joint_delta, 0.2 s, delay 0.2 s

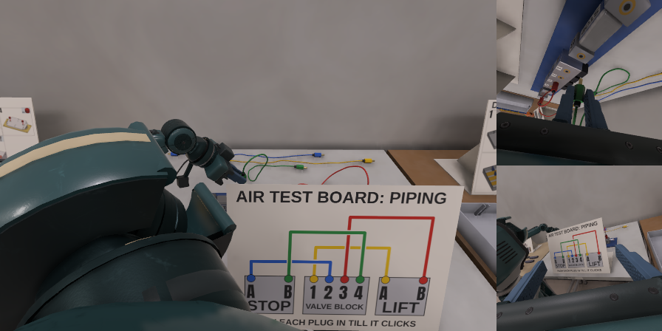R joints -1 50 31 111 -45 86 -44, 352 -298 335, 20 98 -10, 96 -21 -16, 110. L joints 114 131 -121 130 78 -53 -14, 309 449 132, 62 -14 -77, 24 97 2, 17. Torso joints 506. Base. Head 55 40. Camera 77 70 544, 43 63 -64, 82 -57 0

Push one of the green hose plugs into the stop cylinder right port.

R499499500500500500499500 L503506459502469525505483 B500500500 E499500
